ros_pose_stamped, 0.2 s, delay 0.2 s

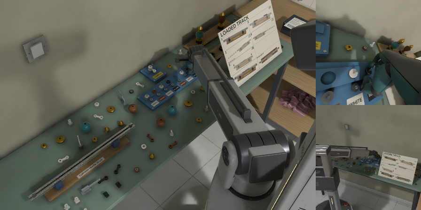R 460 -675 11, -1 0 -100, 42 -91 0, 9, tips 17 26 104, 18 66 103, 7 34 81, -8 31 73, -18 31 65. Base. Camera 94 598 1203, 26 -62 -74, -92 -39 0
pose: {position: {x: 0.4604, y: -0.6747, z: 0.0113}, orientation: {x: -0.976, y: -0.218, z: 0.004, w: 0.000}}
gripper: {position: 0.0089}
thumb: {thumb_x: 0.0174, thumb_y: 0.0262, thumb_z: 0.1037}
index: {index_x: 0.0180, index_y: 0.0663, index_z: 0.1033}
middle: {middle_x: 0.0067, middle_y: 0.0339, middle_z: 0.0806}
ring: {ring_x: -0.0082, ring_y: 0.0305, ring_z: 0.0734}
little: {little_x: -0.0176, little_y: 0.0314, little_z: 0.0645}
base: {forward: 0.0000, left: 0.0000, turn_left: 0.000}

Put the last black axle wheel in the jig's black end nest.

pose: {position: {x: 0.4636, y: -0.6814, z: 0.0126}, orientation: {x: -0.976, y: -0.218, z: 0.005, w: 0.001}}
gripper: {position: 0.0107}
thumb: {thumb_x: 0.0174, thumb_y: 0.0272, thumb_z: 0.1037}
index: {index_x: 0.0168, index_y: 0.0724, index_z: 0.1054}
middle: {middle_x: 0.0066, middle_y: 0.0340, middle_z: 0.0802}
ring: {ring_x: -0.0082, ring_y: 0.0305, ring_z: 0.0725}
little: {little_x: -0.0172, little_y: 0.0315, little_z: 0.0641}
base: {forward: 0.0001, left: 0.0000, turn_left: 0.000}
